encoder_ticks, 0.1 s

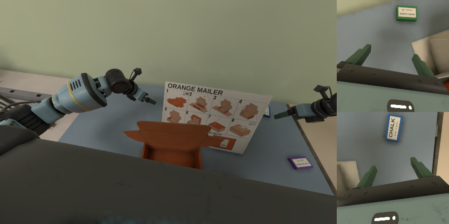R joints 123 67 -121 83 95 -50 6, 558 -505 881, 32 4 -95, 14 -99 1, 90. L joints 75 49 -61 106 56 -64 19, 563 207 879, 46 -29 -84, -54 -84 0, 110. Torso joints 438. Base. Head 10 55. Camera 164 13 1339, 57 10 -82, 18 -98 0
3449,2812,667,2987,3125,1474,2116,90,2900,2600,1358,3252,2689,1317,2260,110,438,0,0,2048,2165,2673

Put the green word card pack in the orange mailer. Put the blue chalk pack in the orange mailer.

3383,2714,660,2878,3069,1579,2312,90,2919,2517,1350,3140,2673,1333,2231,110,438,0,0,2048,2165,2673
